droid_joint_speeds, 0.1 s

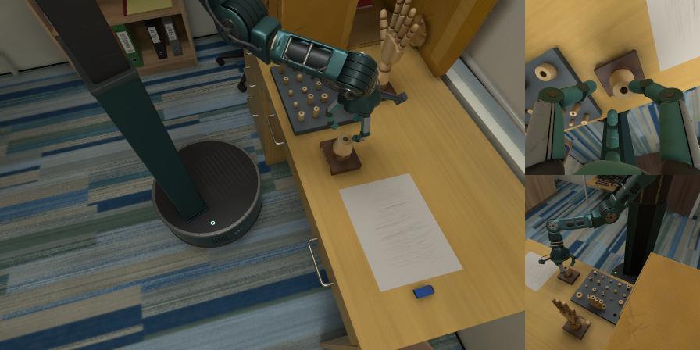R joints 68 35 57 40 -86 98, 331 -440 873, 0 -1 -100, -97 -23 0, 56, tips 0 -36 152, 31 18 152, -32 18 152. Torso joints 753. Base. Camera -136 -719 1512, 26 41 -87, 81 -59 -3

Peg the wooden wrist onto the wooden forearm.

[-0.45, -0.16, 0.19, -0.06, 0.26, 0.37, 0.62, 0.000, 0.000, 0.000, 0.000, 0.000, 0.000, 0.000, 0.000, 0.000, 0.000, 0.000, 0.000, 0.00]
